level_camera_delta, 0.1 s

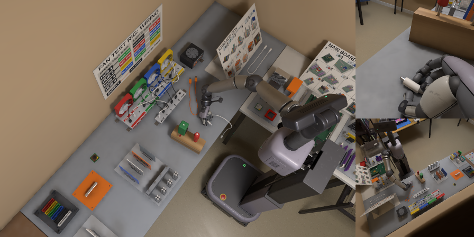R 265 1642 619, 46 81 -37, -63 0 -78, 9, tips 15 24 91, 15 55 92, 5 36 62, -8 34 55. Base. Camera 2443, 4 93 36, 100 -5 0

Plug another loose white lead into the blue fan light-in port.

R498501499500509499499t500500500m500500500r500500500 B500500500
